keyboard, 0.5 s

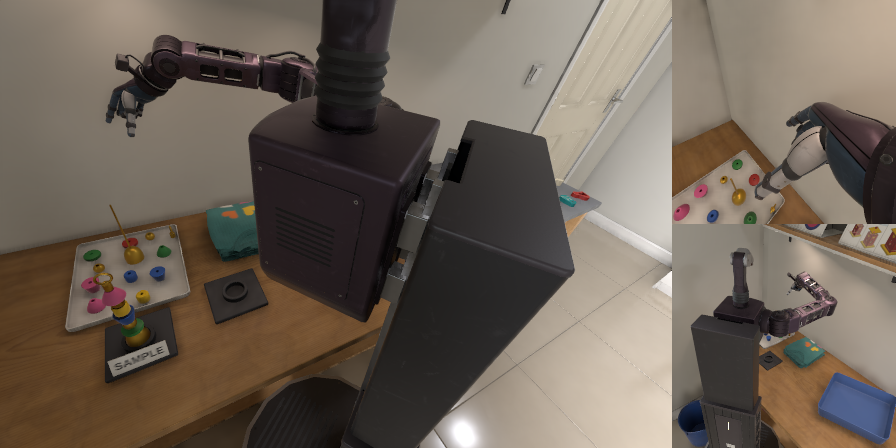R -459 304 660, -30 86 -40, -80 0 60, 61, tips 13 -11 103, 13 89 104, 5 37 63, -8 33 56, -18 33 50. Base. Camera 656, 6 63 77, 100 -10 0

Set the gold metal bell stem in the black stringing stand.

> f46 x1
